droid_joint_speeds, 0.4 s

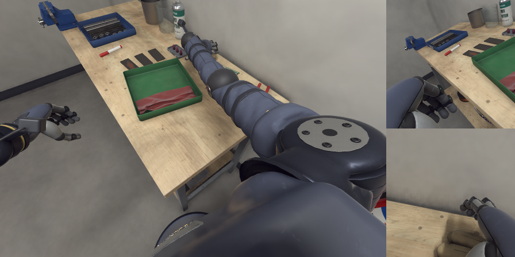R joints 63 20 -2 25 -33 -57 102, 745 -572 30, 50 -16 -85, -12 -99 11, 96, tips 15 -36 107, 21 129 107, 4 130 108, -13 131 104, -31 124 84. L joints 101 49 -107 127 -138 47 -90, 509 60 158, 14 -36 -92, -94 25 -24, 36, tips 15 -21 124, 21 -73 126, 4 -73 125, -13 -73 122, -28 -75 109. Torso joints 727. Camera 107 -43 527, 45 -34 -82, -61 -80 0

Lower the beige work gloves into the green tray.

[0.18, -0.02, -0.09, -0.49, -0.12, 0.25, 0.23, 0.00, 0.000, 0.000, 0.000, 0.000, 0.000, 0.000, 0.000, 0.000, 0.000, 0.000, 0.000, 0.000, 0.000, 0.000, 0.000, 0.00, -0.01, 0.00, -0.02, 0.01, 0.00, 0.00, 0.62, 0.000, 0.000, 0.000, 0.000, 0.000, 0.000, 0.000, 0.000, 0.000, 0.000, 0.000, 0.000, 0.000, 0.000, 0.000, 0.000]
